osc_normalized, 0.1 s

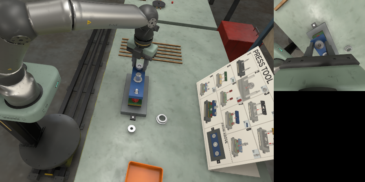R 570 92 129, 0 0 -100, 91 -41 0, 40. Base. Camera 558 -448 649, 2 61 -79, 99 9 9

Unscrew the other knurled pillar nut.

[0.005, -0.002, 0.001, 0.001, 0.004, -0.354, 0.27, 0.000, 0.000, 0.000]
